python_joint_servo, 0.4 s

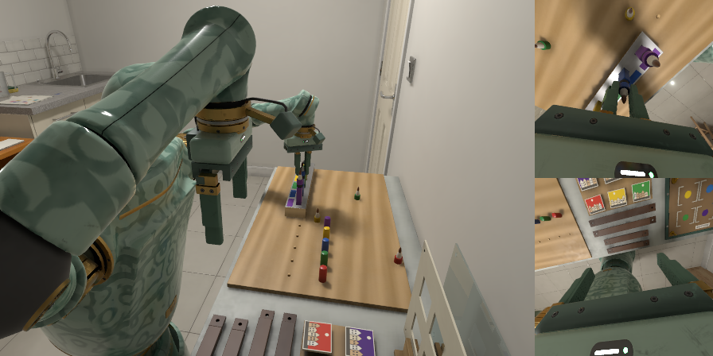R joints 156 40 -88 107 -95 139 -157, 378 -164 341, 0 0 -100, 0 -100 0, 110. L joints 98 88 -62 115 149 -136 -167, 423 446 131, 1 -1 -100, -91 -41 0, 18. Torso joints 167. Base. Camera 512 -562 590, -18 88 -43, 98 19 -1
right.servo_j([2.725, 0.694, -1.528, 1.869, -1.666, 2.428, -2.737])
right.gripper.move(0.110)
left.servo_j([1.715, 1.530, -1.082, 2.001, 2.604, -2.369, -2.909])
left.gripper.move(0.018)
torso.move(0.167)
base.move(0.000, 0.000, 0.000)

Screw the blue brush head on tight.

left.servo_j([1.716, 1.524, -1.081, 2.002, 2.607, -2.384, -2.894])
left.gripper.move(0.030)
